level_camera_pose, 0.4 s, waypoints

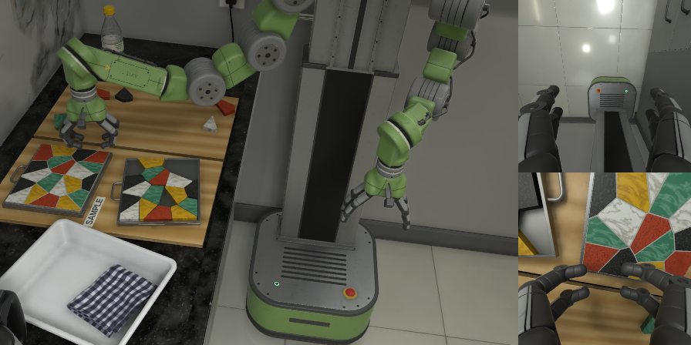R -365 925 1124, 0 100 -1, -99 0 -12, 43, tips 18 -30 130, 18 29 130, -18 29 131, -18 -30 131. L 345 952 942, 0 100 0, -99 0 11, 126, tips 18 74 147, 18 -74 147, -18 -74 147, -18 74 147. Base. Camera 978, 4 66 75, 100 -7 0
R409731531500600499401500488043t500500500i500500500m500500500r500500500 L586738486500600500401500511126t500500500i500500500m500500500r500500500 B500500500

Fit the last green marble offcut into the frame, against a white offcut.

R383731561500600499400500495043m500501500
